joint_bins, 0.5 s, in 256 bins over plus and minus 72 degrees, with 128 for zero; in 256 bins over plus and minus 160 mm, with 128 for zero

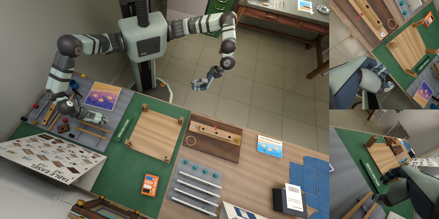R joints 143 28 -40 88 -62 -43 -66, 450 -395 129, 0 1 -100, 45 89 1, 35, tips 12 16 104, 20 64 105, 5 64 105, -8 34 55. L joints 130 50 64 94 56 -52 33, 474 140 244, -32 -91 -28, -39 -14 91, 20, tips 12 -23 105, 18 -55 105, 3 -55 105, -10 -56 102. Torso joints 647. Base. Camera 855 -200 962, -38 18 -91, 36 93 3

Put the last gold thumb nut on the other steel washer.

136 136 111 133 136 140 134 113 128 128 128 128 128 128 128 128 128 128 128 128 128 128 128 128 128 128 128 61 128 128 128 128 128 128 128 128 128 128 128 128 128 128 128 128
